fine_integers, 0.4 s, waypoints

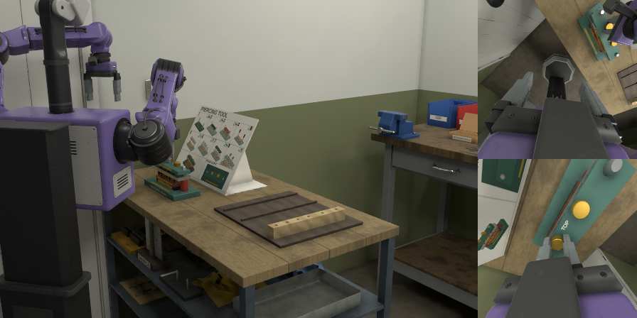R 597 -85 113, 0 0 -100, -100 5 0, 25. L 461 90 361, 0 0 -100, 0 -100 0, 94. Base. Camera -1212 -800 621, 94 23 -26, 23 -97 -1
59746,-8507,11321,21629,-22767,-45,2468,46053,8977,36117,-31416,-7,-2,9400,0,0,0

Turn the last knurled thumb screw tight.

59745,-8529,11290,20093,-24136,-53,0,46067,8969,36111,-31417,-14,-3,9400,9,2,1
